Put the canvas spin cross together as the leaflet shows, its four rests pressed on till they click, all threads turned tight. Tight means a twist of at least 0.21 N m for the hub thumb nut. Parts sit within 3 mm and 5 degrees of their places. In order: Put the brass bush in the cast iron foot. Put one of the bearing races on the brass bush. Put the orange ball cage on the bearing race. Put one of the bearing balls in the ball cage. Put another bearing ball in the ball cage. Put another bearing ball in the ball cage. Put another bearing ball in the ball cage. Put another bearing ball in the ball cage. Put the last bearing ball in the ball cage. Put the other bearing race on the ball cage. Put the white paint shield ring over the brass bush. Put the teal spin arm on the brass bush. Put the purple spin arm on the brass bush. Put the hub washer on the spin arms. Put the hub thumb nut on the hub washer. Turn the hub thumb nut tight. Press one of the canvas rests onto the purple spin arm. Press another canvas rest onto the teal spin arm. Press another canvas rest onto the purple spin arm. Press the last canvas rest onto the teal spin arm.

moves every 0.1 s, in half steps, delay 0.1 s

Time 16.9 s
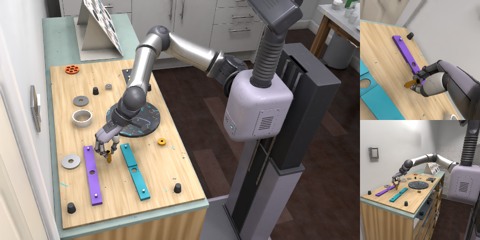C542 R463709435500600500416500446008t512528605i520549606m505549605r491534551e496655522

R507466520502498500500
R513468538502492500500r500501498e512498544
R517466558500482500500
R524462584500472500500
R529460606500466500500
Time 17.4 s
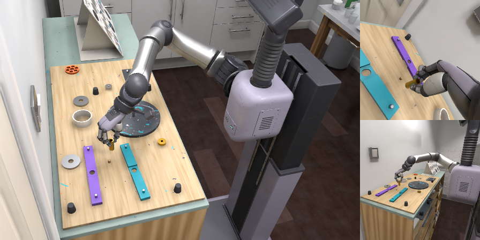C542 R465702443500600500419500441008t512528605i520549606m505549605r491535548e498653529

R534458622500464500500t502514496r500501499
R536460628500464500500t502515495i498491497m500493497
R538460631500464500500t503517494i498490496r500501499
R538460631500462500500t503518494
R536466622500462500500i498489496
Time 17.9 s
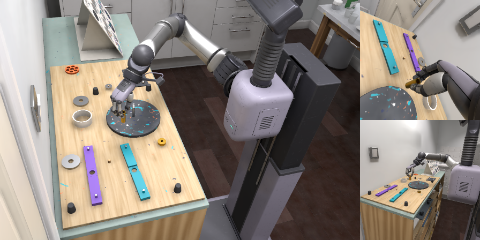C542 R472694469500600500437499422008t512528605i520549606m505549605r491536547e511657555

R532476613502464499500
R525488589502472499500
R517502558
R509510529
R504512509t502514495i498490496
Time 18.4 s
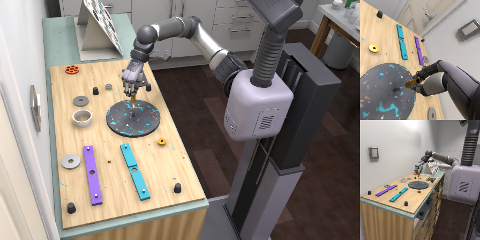C542 R477691489500600500454500411007t512529605i520549606m505549605r491536547e526666569

R501508502t502512496i498491497m500495498
R500504498
Ri498492497
R500500498
hold
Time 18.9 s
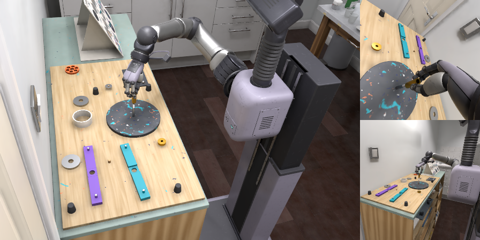C542 R477693490500600500454500411008t512528605i521549606m505549605r491536547e527667570

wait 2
R499502498496500499500
R497504497495500497500
R497508497495500497500
R499510498497500497500
R500516498
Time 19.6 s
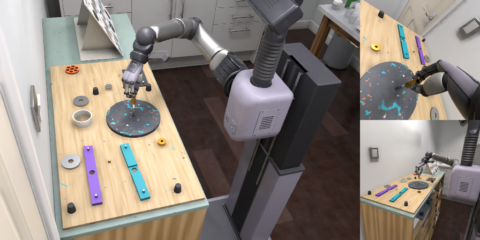C542 R477693490501600498454499411008t512528605i521549606m505549605r491536547e528668570

R502522499
R502524499
R500524498
R500528498
R500534498
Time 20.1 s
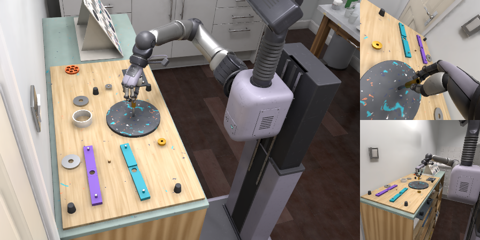C542 R477698490502600497455498411008t512528605i521549606m505549605r491536547e528669571

R502544499t503513496
R500548498
R500544498
R500534498t502510497i498493498m500496498
R500520498t501503499i499498499m500499499
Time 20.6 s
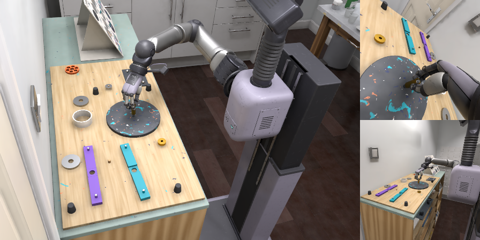C542 R477707490502600497455498411008t513528605i521549606m505549605r491536547e529671571

Rt500499500i500501500m500501500
Rt500498500i500502500m500502500
Rt500497500i500503500m500503500
Rt500496500i500504500m500504500
Rt500495500i500506500m500506500r500499504
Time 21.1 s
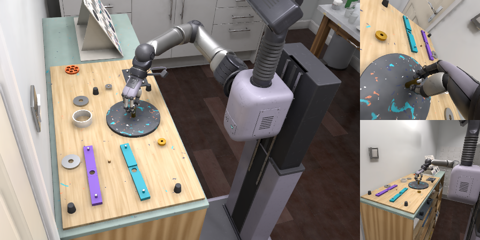C542 R477709490502600497455498411014t513525605i520552606m505552605r491536547e529671571

Rt500497500m500504500r500498505
Rr500498506
R500494498t500497499i500504499m500503500r500499505
R500478498t500489499i500511499m500512500
R499456496t500481500i500519500m500519500r500500502
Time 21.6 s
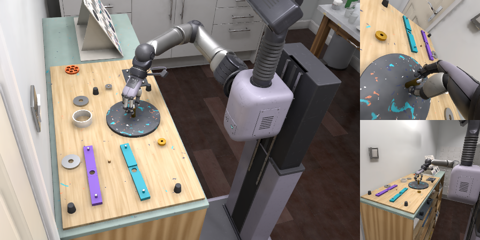C542 R477709490502600497455498411025t513520605i520559605m506558605r491534554e529671571

R491424485500502500500t500481500i499518500m500518500
R481408470
R464414448e441456456
R446440425t500498500e426454440
R429476402502498500500e413458421
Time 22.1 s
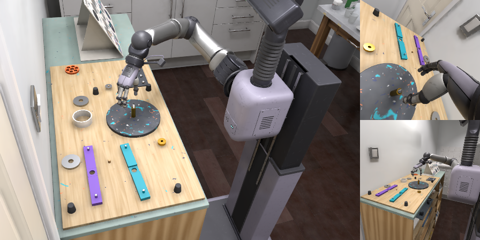C542 R472694485502600497454498411065t513500604i520578605m506578605r491534555e524666568

R418508389
R415534384501500502500
R415550384501500504500
R417558387
R417560387501500504500e435510381
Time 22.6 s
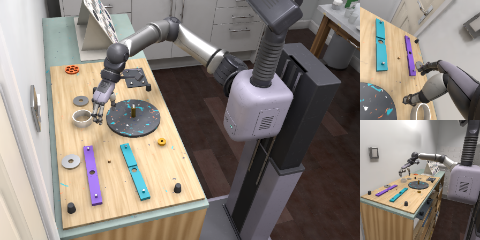C542 R455697462502600498454499411066t513500605i519578605m506578605r491534555e506658548

R417560387e441522372
R420560392501500502500e450532368
R426554399501500502500e462536369
R437546414e475538383
R454534437501500504500
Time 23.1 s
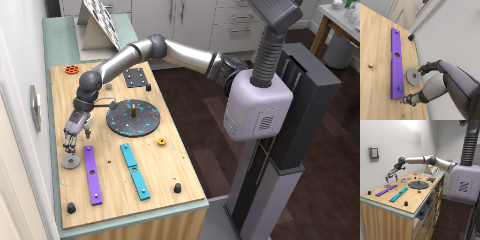C542 R438709439502600500455500411066t513500605i519578605m506578605r491534555e494662521

R471522460
R484512480
R494504490
hold
R500500498
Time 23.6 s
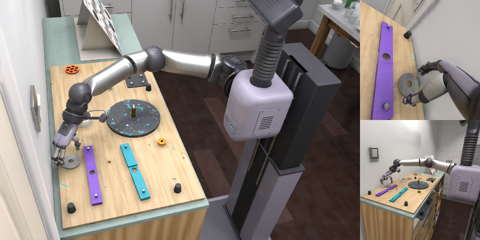C542 R433713432500600500455500411066t513500605i519578605m506578605r491534555e492667508

hold
hold
R504504499
R506510500
R506520501
R506524501t500504500i500496500m500496500
